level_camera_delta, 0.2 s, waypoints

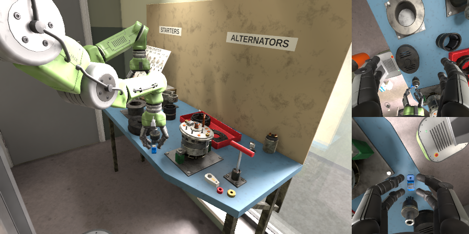R -70 457 693, 0 100 0, -100 0 -9, 24, tips 18 -20 146, 18 20 147, -18 20 146, -18 -21 146. L -159 306 943, 0 100 -1, 96 0 26, 126, tips 18 73 147, 18 -74 147, -18 -74 147, -18 74 147. Base. Camera 500, 2 43 90, 100 -4 0

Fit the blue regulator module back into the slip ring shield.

R500504500501500500500t500501500i500500500m500500500r500501500 L500500500t500500500i500500500m500500501r500500500 B500500500
